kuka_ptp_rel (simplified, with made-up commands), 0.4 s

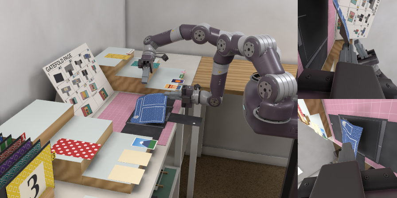R joints 9 73 -5 46 -131 -84 153, 616 -113 128, -5 77 -64, 4 -64 -77, 0. L joints -50 44 43 88 49 -84 85, 496 -72 87, 100 -3 -5, 5 -1 100, 0. Torso joints 707. Base. Camera 251 1341 713, 21 -89 -41, -97 -24 2

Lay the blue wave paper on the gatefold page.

R: PTP_REL {A1 -0.01, A2 0.04, A3 -0.02, A4 -0.06, A5 0.00, A6 -0.02, A7 0.04}
L: PTP_REL {A1 -0.77, A2 -0.28, A3 -4.24, A4 -0.55, A5 4.03, A6 17.74, A7 -4.77}
